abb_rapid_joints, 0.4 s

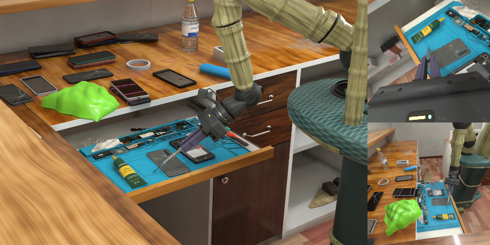R joints -49 57 0 140 -15 -67 -5, 323 374 84, 31 70 -64, 91 -41 0, 10. Torso joints 614. Camera -934 1242 869, 75 -51 -42, -56 -83 1
MoveAbsJ [-48.8,57.4,-0.3,139.8,-14.6,-66.6,-5.0], vmax, fine, tool0;
g_MoveTo 9.5;
Set_torso [613.6];

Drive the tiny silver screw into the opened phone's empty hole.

MoveAbsJ [-48.8,57.3,-0.3,139.9,-14.6,-66.5,-5.0], vmax, fine, tool0;
g_MoveTo 5.3;
